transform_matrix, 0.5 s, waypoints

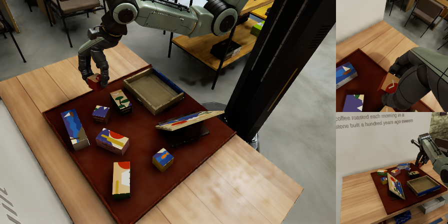R 696 94 99, 2 33 -94, 63 -74 -24, 39, tips 18 25 149, 31 83 150, 8 83 150, -14 51 68. Base. Camera 667 674 591, -26 -61 -75, -96 28 10
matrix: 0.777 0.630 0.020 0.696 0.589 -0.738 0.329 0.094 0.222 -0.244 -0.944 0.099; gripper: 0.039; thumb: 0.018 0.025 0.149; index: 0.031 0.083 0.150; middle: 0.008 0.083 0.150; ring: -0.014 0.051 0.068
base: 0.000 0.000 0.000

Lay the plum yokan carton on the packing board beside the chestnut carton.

matrix: 0.758 0.652 -0.033 0.707 0.617 -0.700 0.359 0.105 0.211 -0.292 -0.933 0.051; gripper: 0.024; thumb: 0.020 0.036 0.147; index: 0.030 0.077 0.149; middle: 0.008 0.078 0.149; ring: -0.013 0.051 0.068
